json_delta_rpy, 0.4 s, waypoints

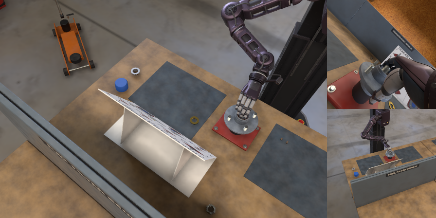R 514 -243 104, 47 -6 -88, 88 -7 48, 81, tips 9 -3 105, 18 92 102, 4 88 105, -10 87 103, -23 87 86. Base. Camera 1160 -315 974, -50 -22 -84, -40 92 0

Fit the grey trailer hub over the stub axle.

{"arm": {"position": {"x": 0.5, "y": 0.2, "z": -2.3}, "rotation": {"roll": -0.1, "pitch": 0.1, "yaw": 0.1}, "thumb": {"thumb_x": 1.4, "thumb_y": -15.0, "thumb_z": -5.6}, "index": {"index_x": 0.2, "index_y": 17.1, "index_z": -11.0}, "middle": {"middle_x": -0.4, "middle_y": 15.0, "middle_z": -8.5}, "ring": {"ring_x": 0.1, "ring_y": 14.8, "ring_z": -8.2}, "little": {"little_x": -0.8, "little_y": 12.0, "little_z": -10.0}}, "base": {"forward": -0.1, "left": 0.1, "turn_left": 0.0}}
